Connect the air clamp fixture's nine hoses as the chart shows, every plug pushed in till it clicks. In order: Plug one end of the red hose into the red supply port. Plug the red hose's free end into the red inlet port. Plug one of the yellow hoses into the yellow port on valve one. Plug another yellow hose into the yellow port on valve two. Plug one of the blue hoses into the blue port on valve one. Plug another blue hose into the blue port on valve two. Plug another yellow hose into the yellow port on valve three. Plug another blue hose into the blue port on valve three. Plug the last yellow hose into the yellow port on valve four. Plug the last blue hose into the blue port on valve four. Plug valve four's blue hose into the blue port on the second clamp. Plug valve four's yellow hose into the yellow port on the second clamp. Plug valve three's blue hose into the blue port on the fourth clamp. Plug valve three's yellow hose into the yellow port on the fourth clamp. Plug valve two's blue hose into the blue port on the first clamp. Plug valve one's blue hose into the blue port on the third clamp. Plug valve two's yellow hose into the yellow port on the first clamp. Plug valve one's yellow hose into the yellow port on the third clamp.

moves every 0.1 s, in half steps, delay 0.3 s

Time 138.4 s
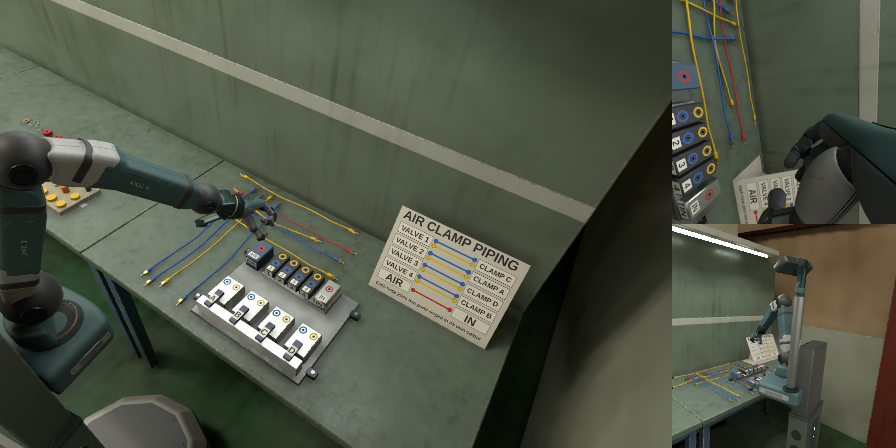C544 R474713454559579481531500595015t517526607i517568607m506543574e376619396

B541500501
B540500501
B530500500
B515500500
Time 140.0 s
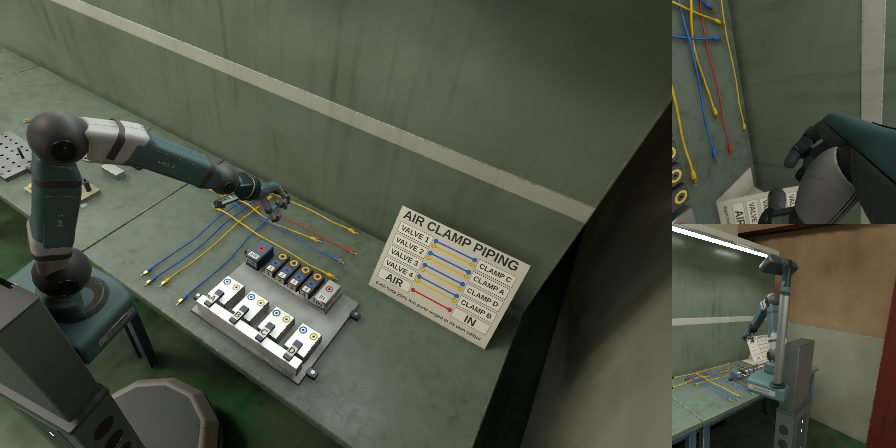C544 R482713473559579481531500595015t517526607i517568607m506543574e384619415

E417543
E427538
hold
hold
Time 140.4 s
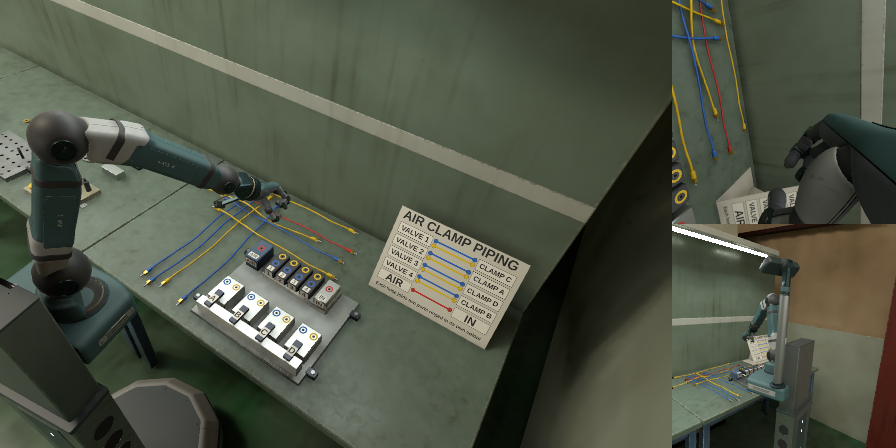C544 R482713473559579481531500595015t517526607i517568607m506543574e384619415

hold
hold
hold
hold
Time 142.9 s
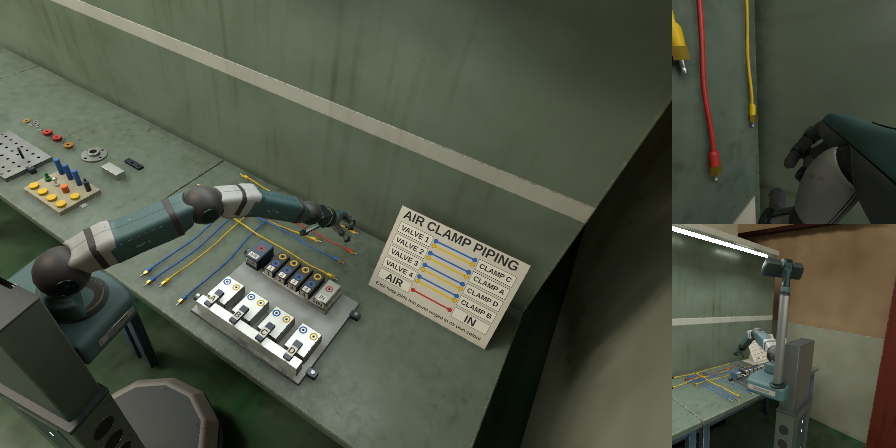C544 R539768509566573482525501597015t517525607i517569607m506543574e433684447

R499526502
hold
hold
hold
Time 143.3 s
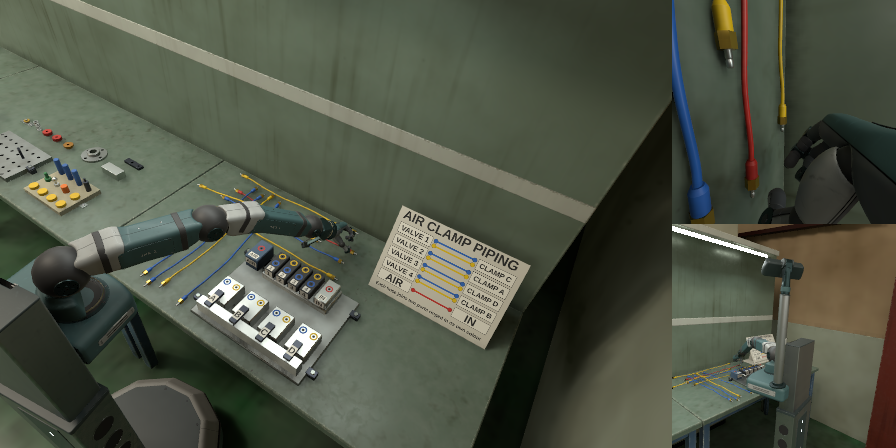C544 R541782510567572483525500597015t517525607i517568607m506543574e435702448

R501514503
R501528503
R502534501
R500528500
R500516500
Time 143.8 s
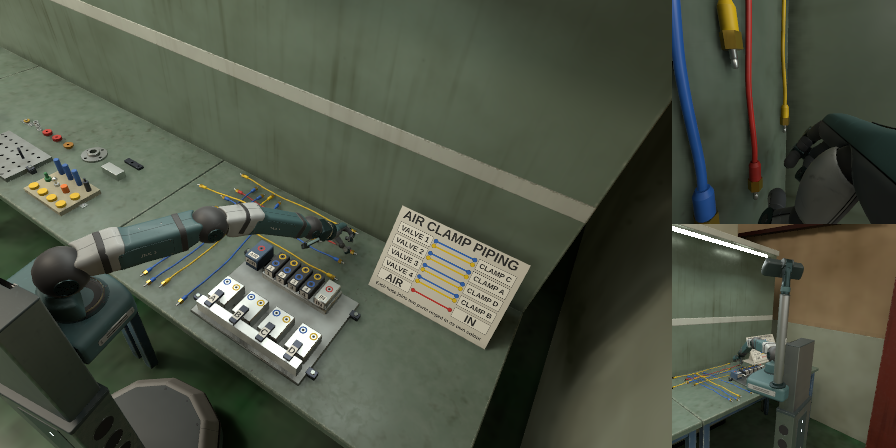C544 R541782510567572483525500597015t517525607i517569607m506543574e434704448

hold
hold
hold
R500502500
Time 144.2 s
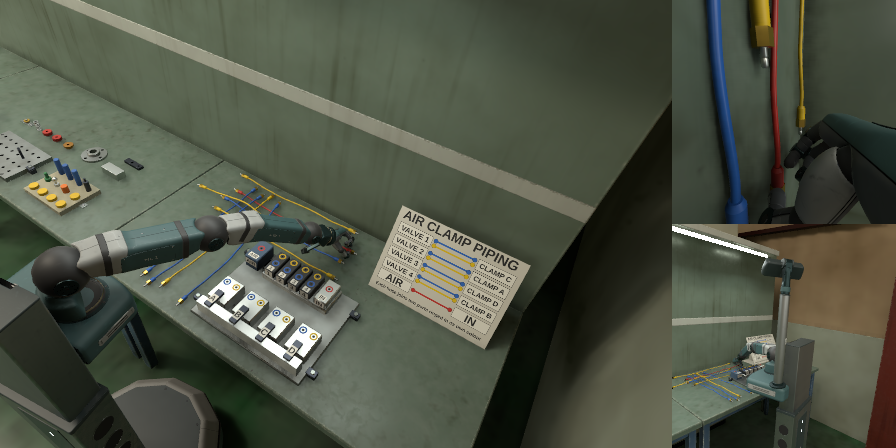C544 R541789511567572483525500597015t517525607i517569607m506543574e434711447

R498504499
R498506499
R500504500
R500504500498500499500
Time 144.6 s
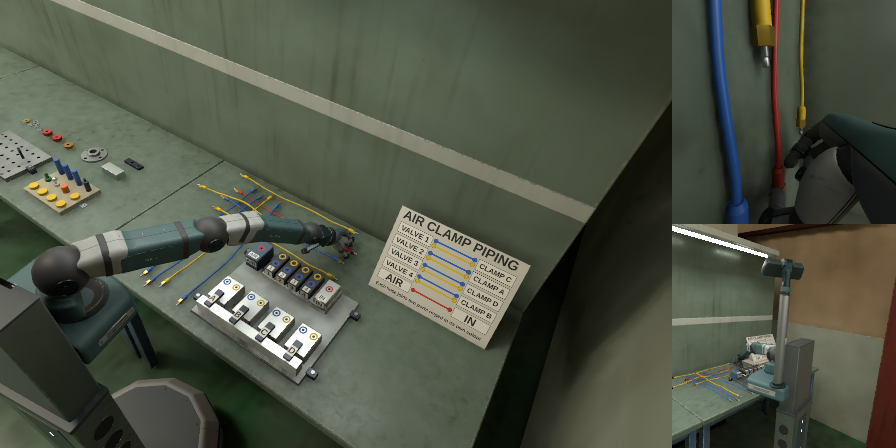C544 R541789511567572483525500597015t517525607i517569607m506543574e434712447

R500504500
R500504500
R500504500500500500500
R500506500
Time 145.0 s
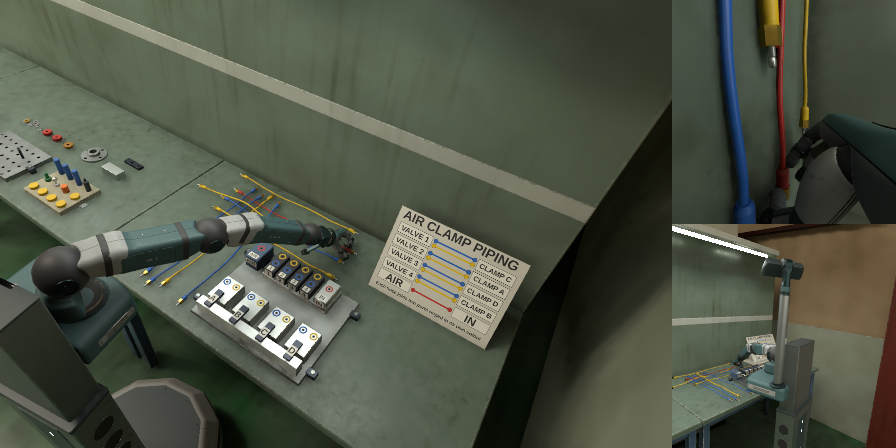C544 R541790511567572483524500597015t517525607i517568607m506543574e434713447

R500508500
R500500500
hold
Rt501500500
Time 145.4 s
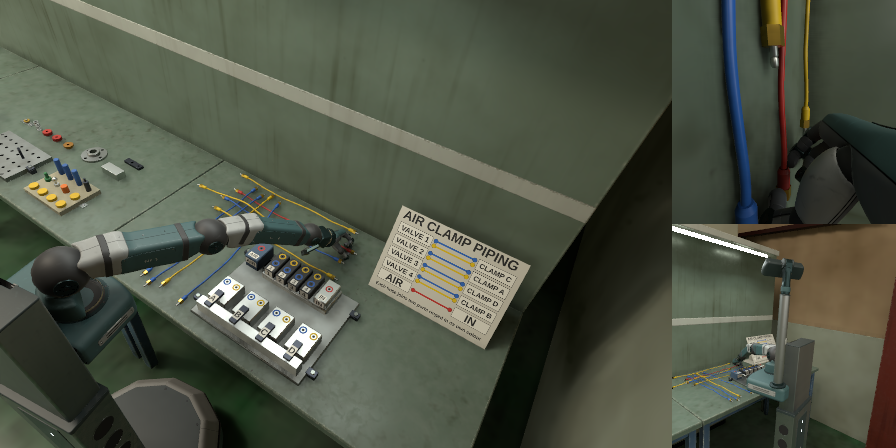C544 R541791511568572483524500597015t516526606i517568607m506543574e434714447

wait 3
Rt501505500i500495500
hold
hold
Ri501495500
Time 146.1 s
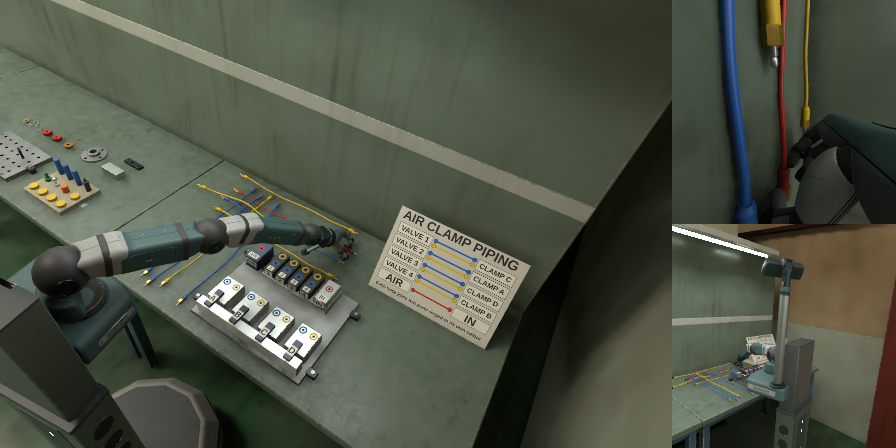C544 R541791511567572483524500597015t517525606i517569607m506543574e434713447

hold
Rt500502500i500495500
Rt500503500i500495500
Ri500495500
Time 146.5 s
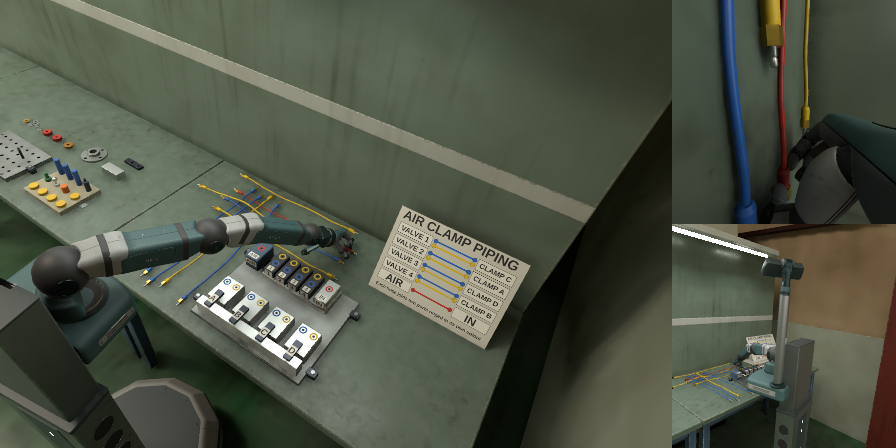C544 R541791511567572483524500597008t517530606i518564607m506543574e434713447

Rt500503500i500498500
Rt500500499i500499499m500500499
Rt501503498i501497498m500500497
Rt501505497i501494497
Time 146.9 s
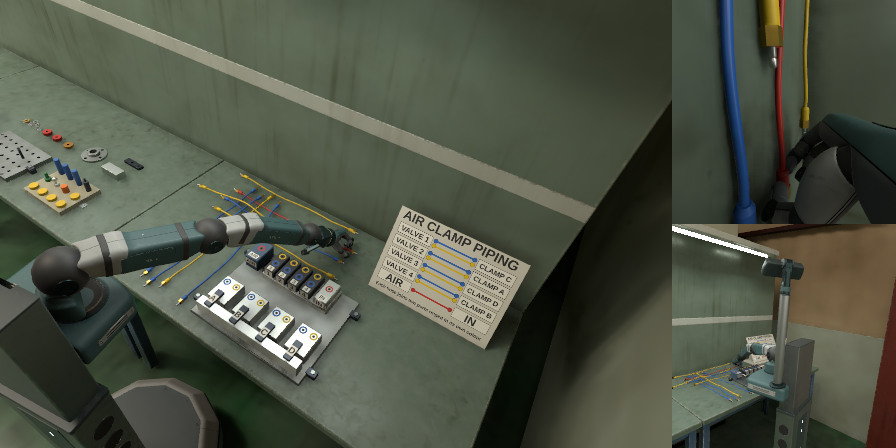C544 R541790511567572483524500597004t517532607i518559608m506543574e434713447

Rm500500497
Rt501506498m500500497
Rt501505498i501495499m500500497
Rt501504498i501496499m500500497
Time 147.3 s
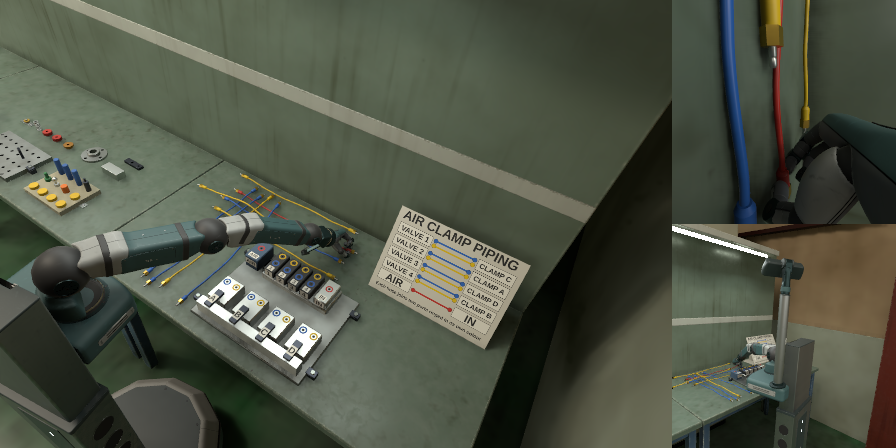C544 R541791511567572483524500597002t517533606i519558607m506543572e434713447

Rm500500497
Rt501506497i501494497m500500497
Rm500500497
Rm500500497
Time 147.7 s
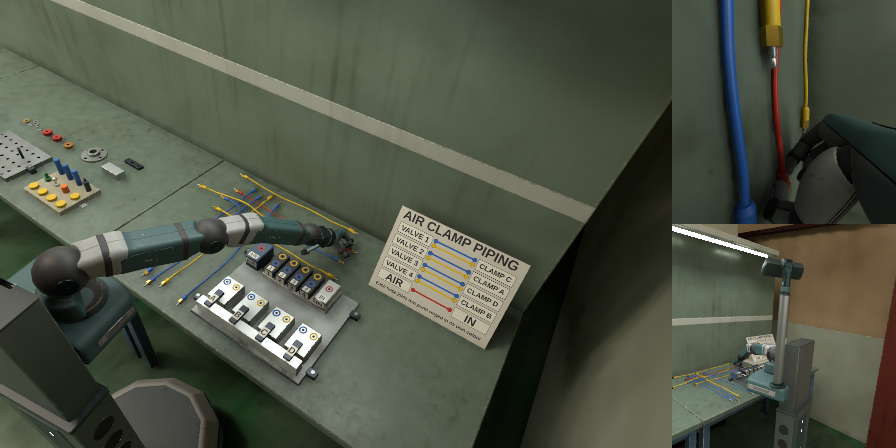C544 R541790511567572483524500597002t517534606i519558607m506543569e434713447

R500490500t502512494i502489494m500501498
R500468500t503519489i504483489
R500440500503500499500t502516491i502486492m500501499
R498422499504502500500t501512493i501490494m500501498
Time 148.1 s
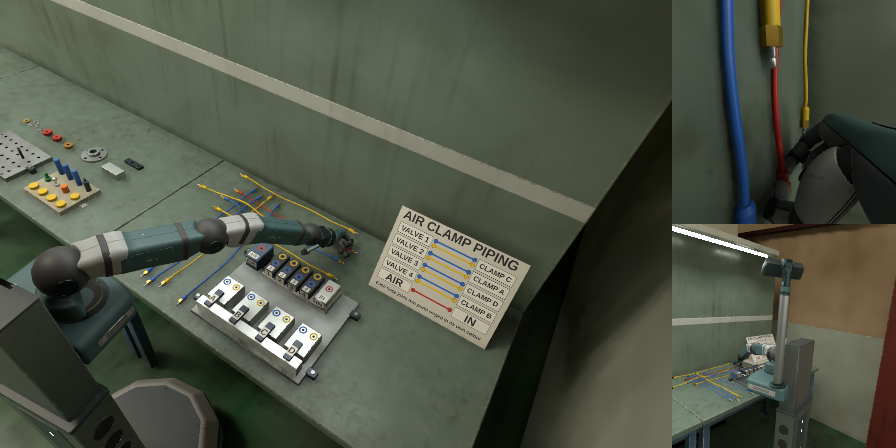C544 R541790511567572483524500597002t517534606i519557607m506543565e434713447

R498410499506504501500t501511493i502491495
R497402496512508502500m500500499
R497396496517512503500t501513492i502489494
R497394496519512504500t501511494i501491495
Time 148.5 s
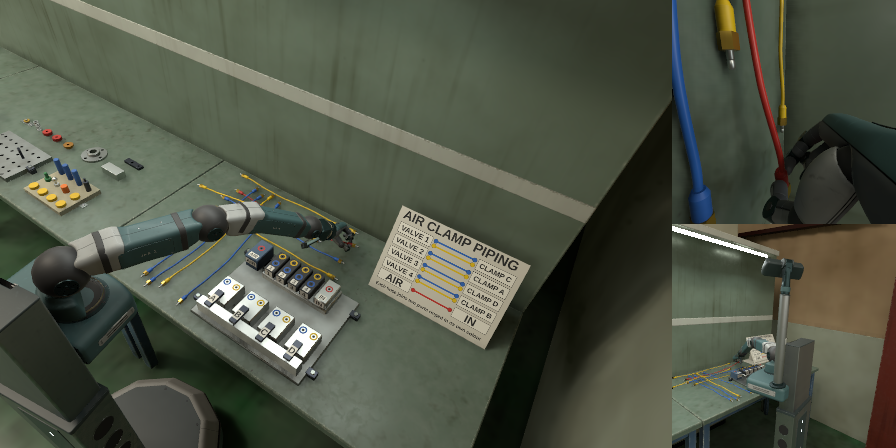C544 R540779511568572483525498597002t518533607i519557607m506545563e434699448

R497394496520514505500t501510494
R496392495522514505500i502492496
R496392495522512505500
R495392497523512504500t501512493i502490494m500500501
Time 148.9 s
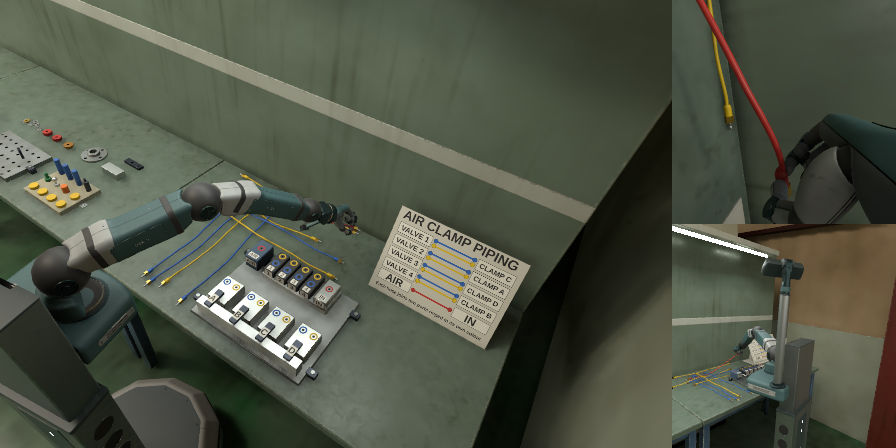C544 R540757510566574487532488594002t518534607i518557607m506545562e432679446

R495392497523512504500t501511494
R496394495522512505500t501509495i501491495
R497394496522510505500
R497392496523510504500
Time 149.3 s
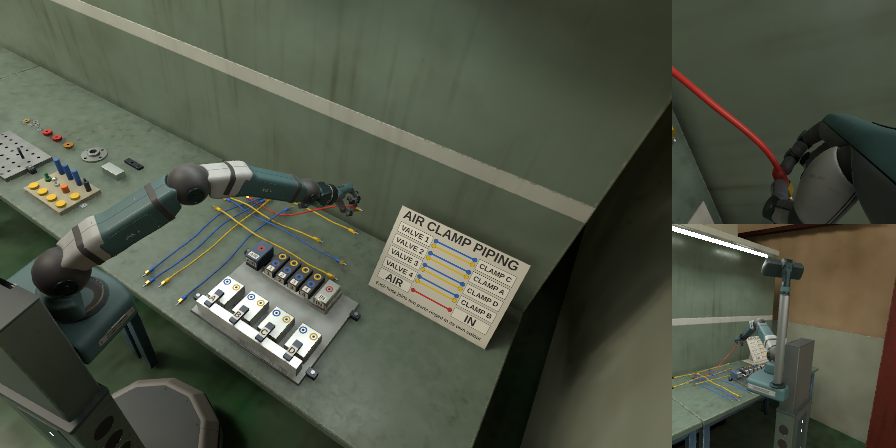C544 R538734510562578494542473587002t518534606i520557608m506545562e428664442

R496392495523510504500
R496392495523510504500
R496392495523510504500
R496394495523510504500t501511494i501490494
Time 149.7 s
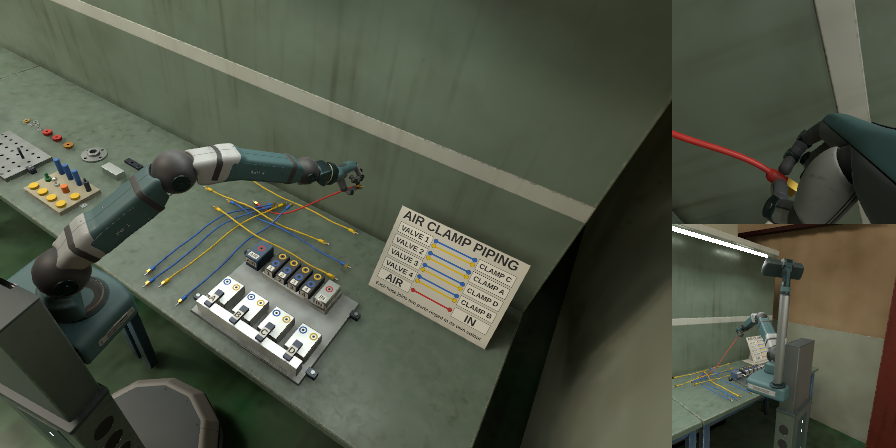C544 R537710509559580503550460577002t518534606i520557608m506545563e423652438

R496394495523510504500t501513492i501488492
R496392495523508504500t501515491i501486491
R494392494525508505500t502517490i501484489
R495394493525508505500t502519488i500482487
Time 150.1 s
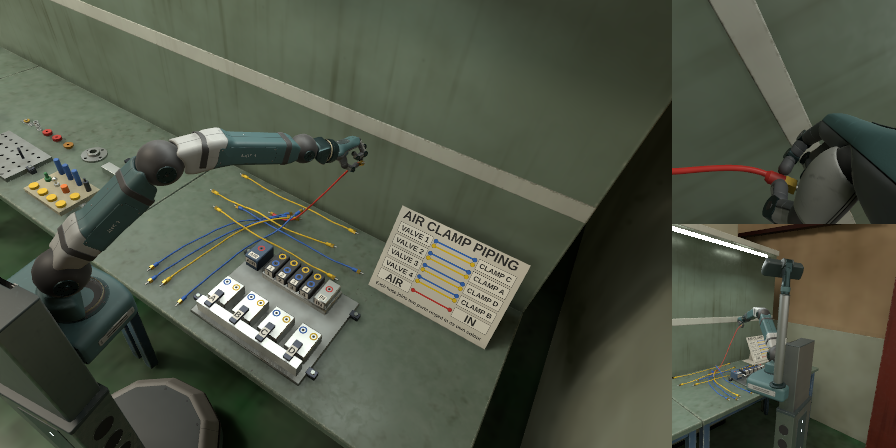C544 R536687509558581513557449565002t518534606i520557608m506545563e418645435

R497392494525508505500i502481486
R496394495523506504500t503518489i503482487
R490398497526506503500t503514492i502485490m500501499
R481400494529506502500t503510494i502489493m500501498
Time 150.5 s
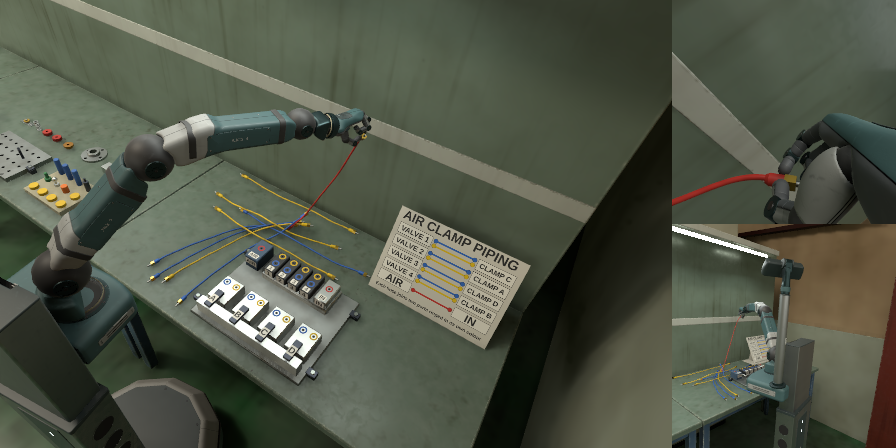C544 R535666508556580522562442553002t517535606i520557608m506545563e414640432

R462408490532506504500t502508495i501491494m500500499
R438422488534504505500i501491494
R417446488533500507500t501510495i501490494
R401472488530498508500t501512493i502488492m500500501
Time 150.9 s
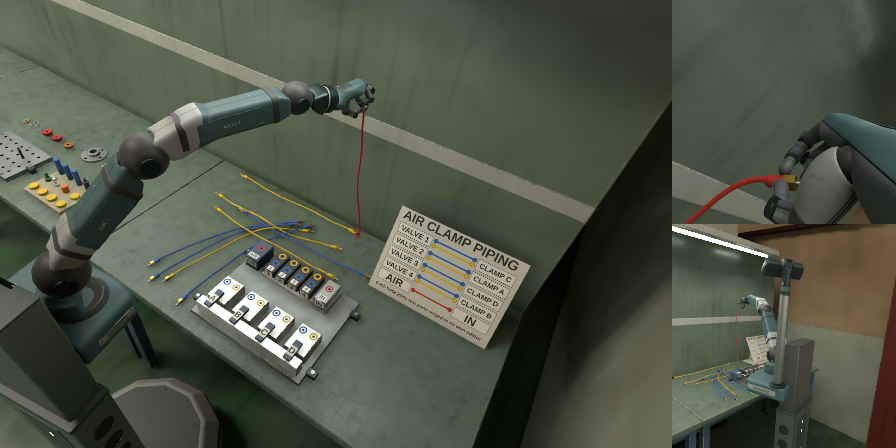C544 R533640507555575536566434535002t518534606i520557608m506546562e412638430

R397492488528496507500t501514492i503486491
R396506490527496506500t502516490i503485489
R394512489524494506500t502518489i501483488
R393512491523492508500t503520487i504481486
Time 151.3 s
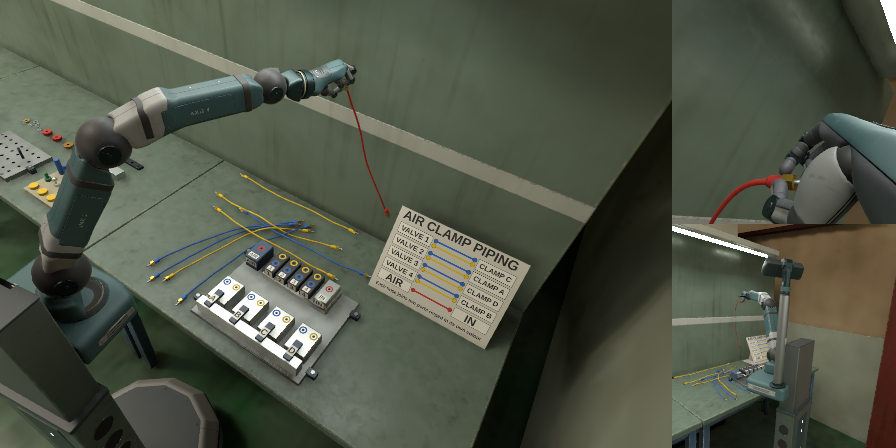C544 R519628506553567552570431519002t519534606i519557608m506545562e396625422

R395512492523492508500
R395514492523490508500
R396518493523490508500
R396526493522488510500
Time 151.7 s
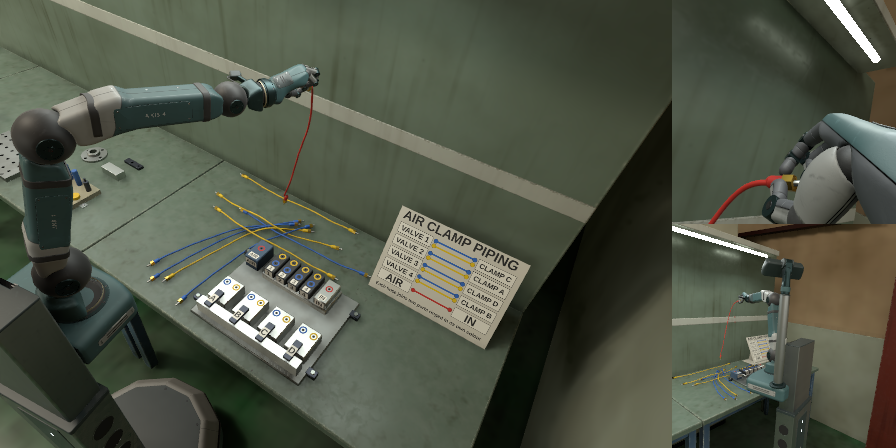C544 R493629503547556568572431507002t519534606i519557608m506545562e377617411

R403542494518488508500
R415560496515488506500
R435578498509490505500
R452594501503492502500
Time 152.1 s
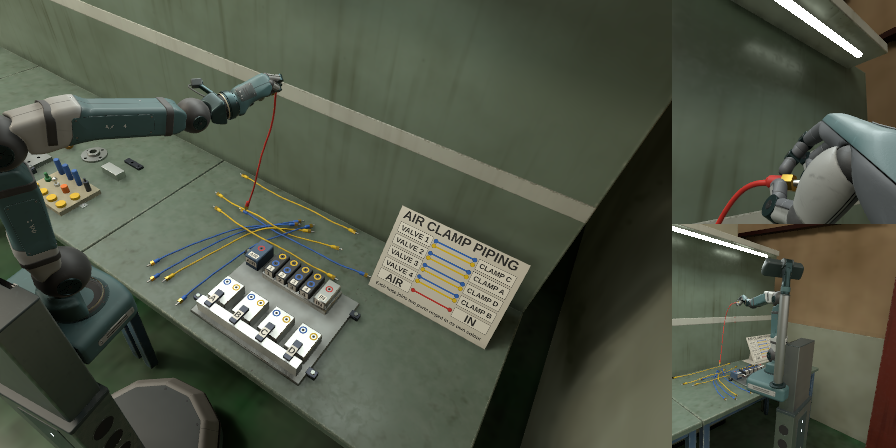C544 R472632501540547579575434500002t519534606i519557608m506545562e362616401

R467602502498494499500
R479606504495496497500
R489606503493498496500t500519488i504483487
R490608501492498498500t500515491i503486490
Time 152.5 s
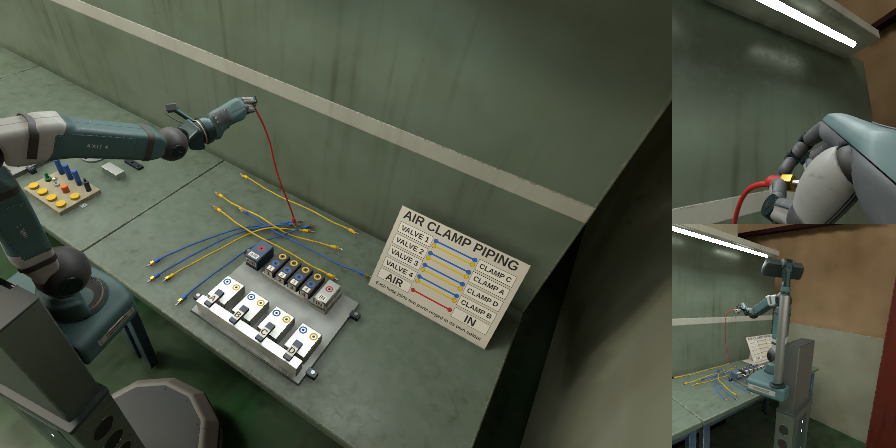C544 R455648499532539586578437500002t520534607i519557608m506545562e357616396

R490608501494498499500t499514491
R490606501495498497500t499512493i503488492
R494606499495500497500t499514491i503487490
R498606495494500499500
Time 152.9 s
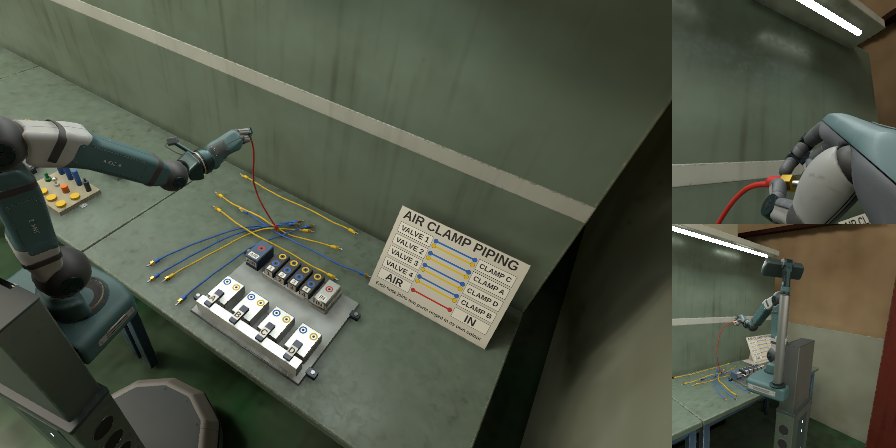C544 R451672499532543585576435504002t520534607i518557608m506545562e365616403

R507602483496504503500
R522594469499508506500
R538582452502514508500
R552566440505518512500t500512493i502488492
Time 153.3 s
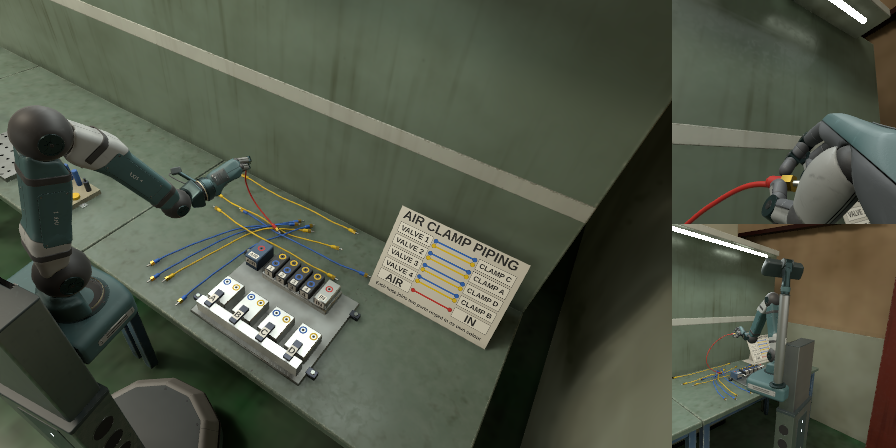C544 R450695498533546583575434507002t519534607i519557608m506545562e379618417

R563550432507520513500t501514492i503486491
R568538428508522514500t501516490i502485489
R571532425510524515500t502518489i503483488
R574530425512524516500t502520487i504481486
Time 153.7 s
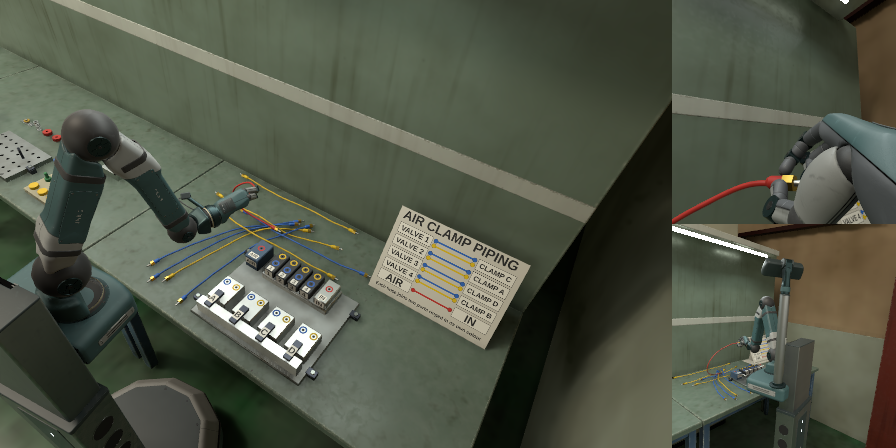C544 R458713489537547580579439498002t518534607i519557608m506545562e393625426

R579530427513524518500
R583534434513522518500t503522486i504479485
R588536441513522518500
R592540450513520521500
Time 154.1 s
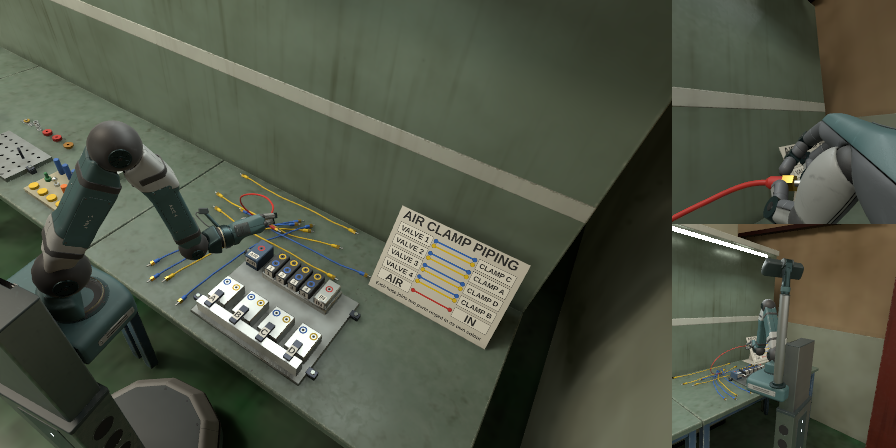C544 R473721474545545577584449480002t517534607i519557608m506545562e404630424

R595542461514518524500
R597542469513516526500
R594546475512514523500
R587552480511514522500
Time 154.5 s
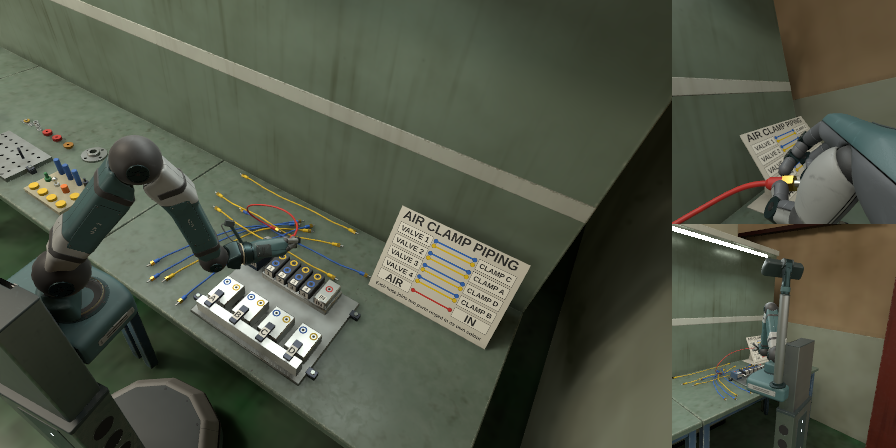C544 R491729462550544574586465463002t517534607i519557608m506545562e414635421

R575560485510512519500
R558564486507508516500
R541568488506506510500
R525570491503504506500
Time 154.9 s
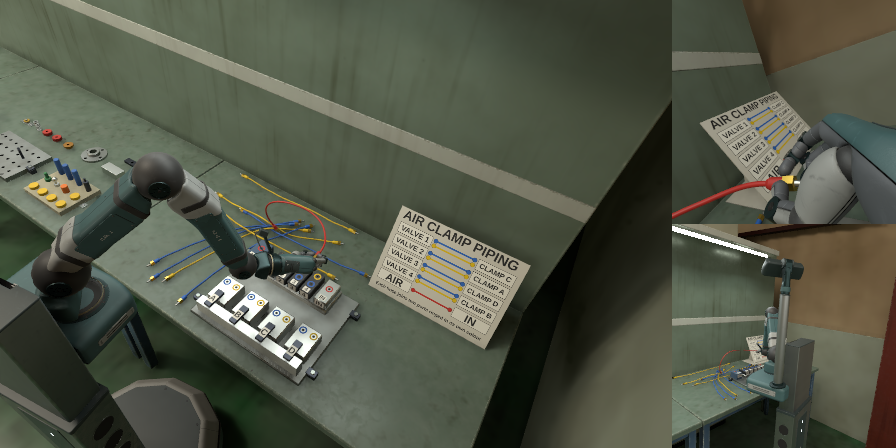C544 R508739458550545573586482452002t517534607i519557608m506545562e423644420

R515564494
R506552497
R504534497t504521486i504481486
R501514498t503517490i503484490m500500499
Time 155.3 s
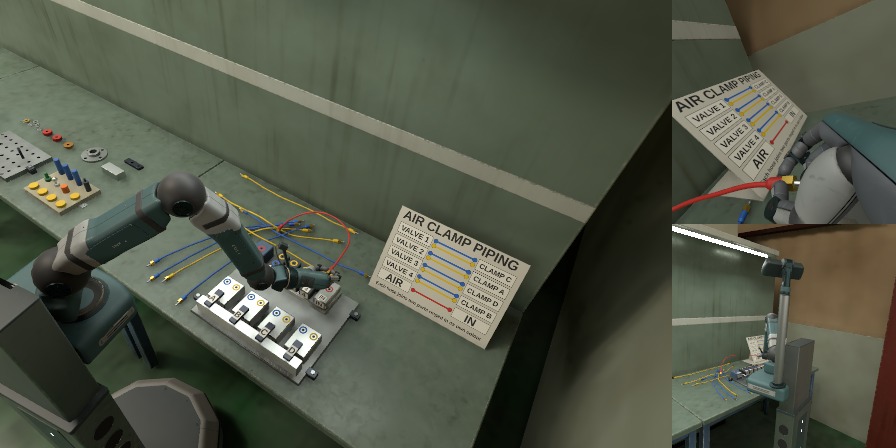C544 R520755456550547573584494447002t517534607i519557608m506545562e433656421

Rt503513493i502488493
R498500499502500501500t502511494i502490494
hold
R500500500500500500500m500500501
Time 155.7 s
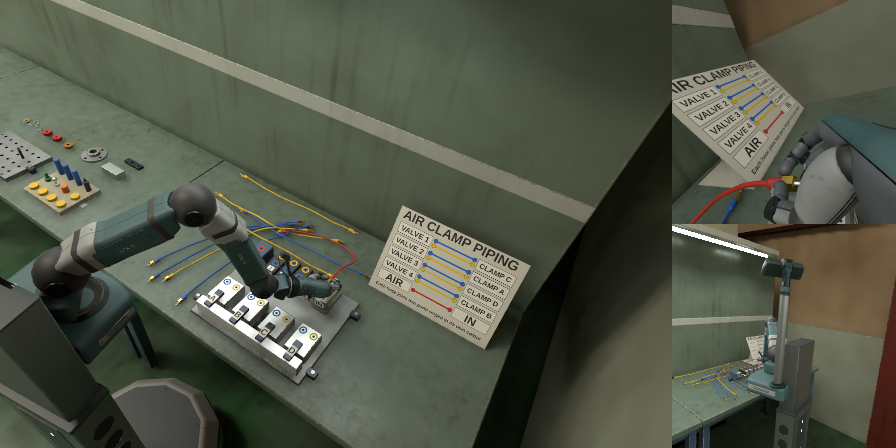C544 R521763456550547573584494446002t517534607i518557608m506545562e436662422

hold
hold
hold
hold
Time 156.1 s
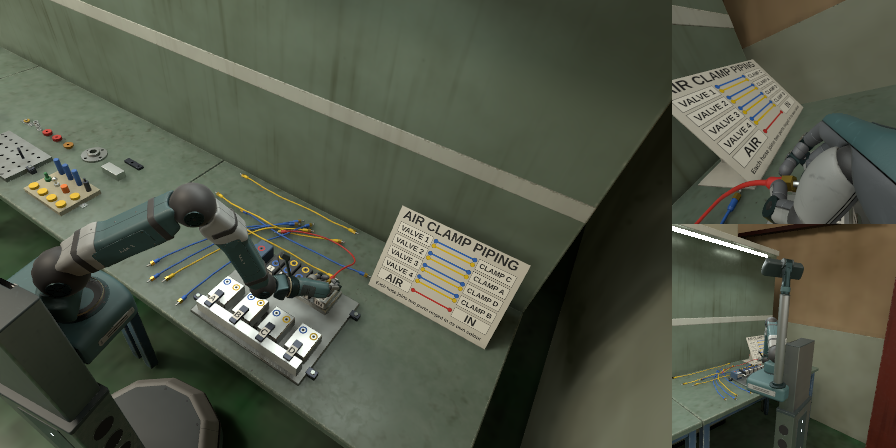C544 R521763456550547573584495446002t518534607i518557609m506545562e436662422

hold
hold
R503500499
R511500497493500505500t500509496i502492495
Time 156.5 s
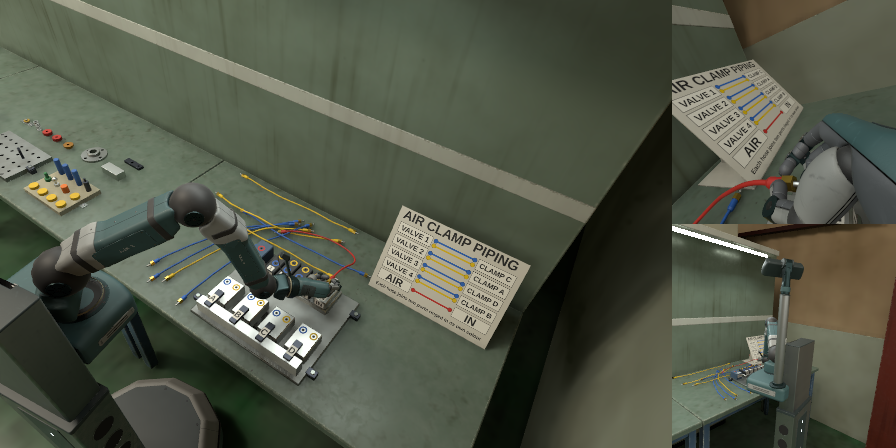C544 R521763456550547573584495446002t518534607i518557609m506545562e436662422

R521500491485498510500t500507497i502493496
R531498485479496513500t500506497i501494496
R540498481474494518500t500504497i500495497
R546498480470492520500m500499501
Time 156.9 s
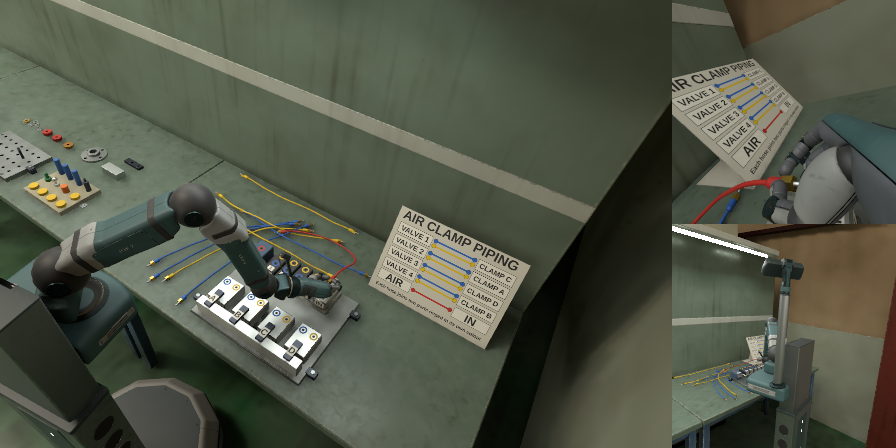C544 R522764456549549572584495446002t518534607i519557609m506545562e436662422

R546498480470490520500
R545500477470488520500
R543504476470486517500
R541508475470484513500
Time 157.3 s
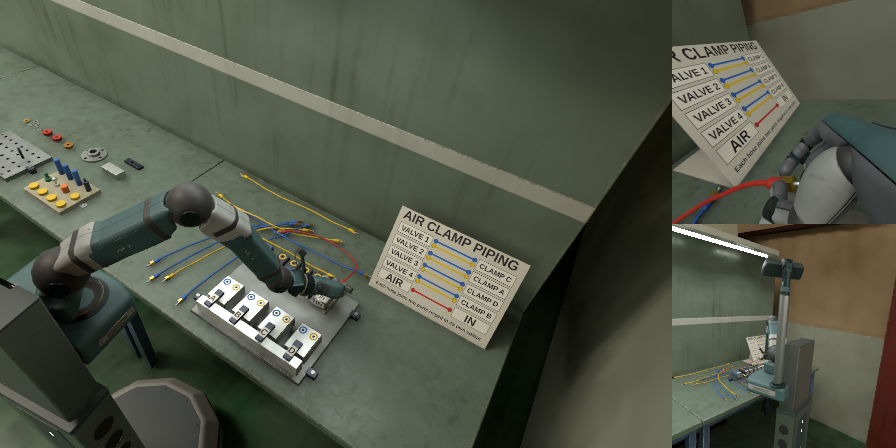C544 R530764452539567563587496451003t518533607i518557608m506545563e435660419

R537510475471482511500
R532512475470480508500t500504498i501496498m500500501
R532514475470478504500t500503499i501497498m500500502
R530516475472476505500m500500503
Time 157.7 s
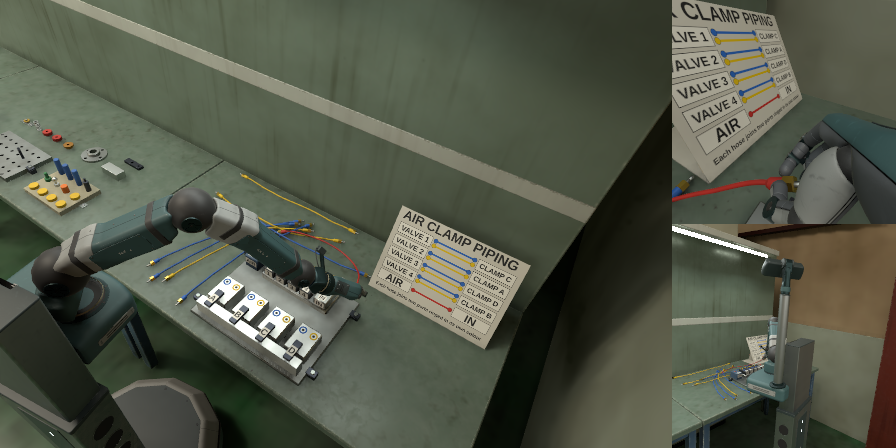C544 R539766447524584549592497461002t518533607i518557608m506544563e437662417

R529516477472476505500m500500503
R529516477473476503500
R527516476475474504500
R527516476475474504500
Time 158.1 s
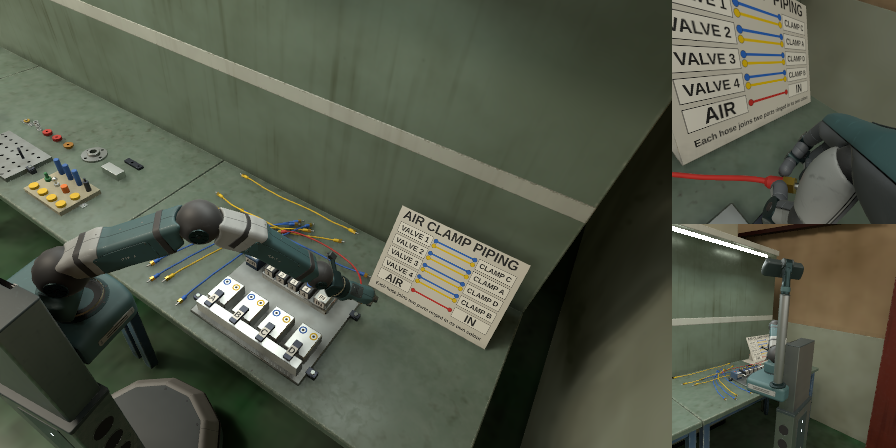C544 R544769442513593534597495475002t518533607i519557608m506544565e441669415

R528516479475474504500
R526516482476472502500
R520516484476472498500i500499500m500500501
R517516486478474495500t500503500i500497501m500499507
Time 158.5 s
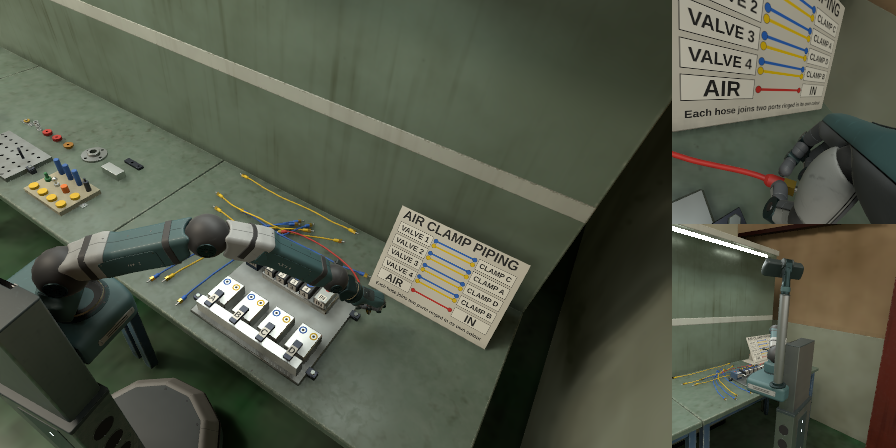C544 R550773436505599516600496495002t518533607i519556608m506544567e444679414

R510508494487484495500t500504500
hold
Rt500504500
R500500500500500500500t499499500i499503500
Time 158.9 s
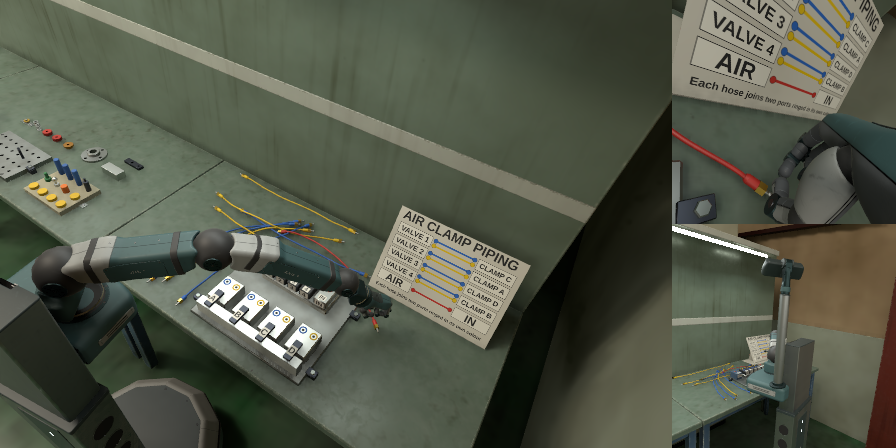C544 R555777432502600498599498517000t518536606i519554607m506544568e447689413

R502502501497496498500t499486500i498516500
R501504503493490496500t499488499
R500506504489484496500t500489500
R502508508483478493500t500495500
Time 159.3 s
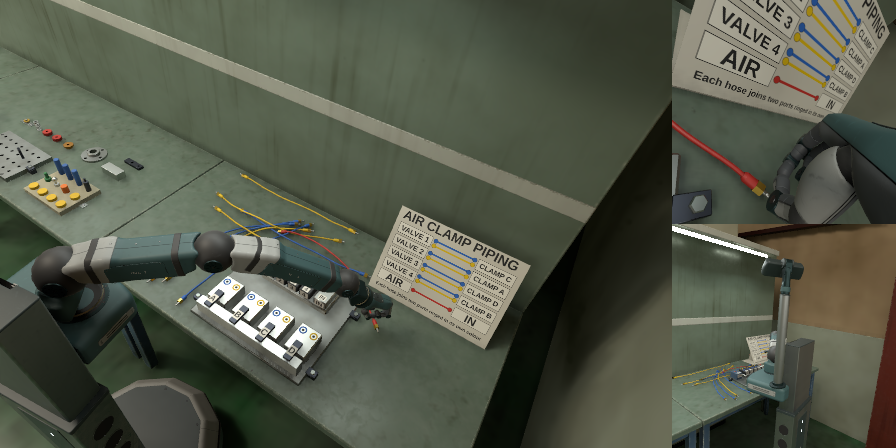C544 R556777431504600494598497522000t518540607i519553608m506543574e447690413

R502510508482474492500
R502510508480474491500
R502510508480474491500
R502510508480474491500
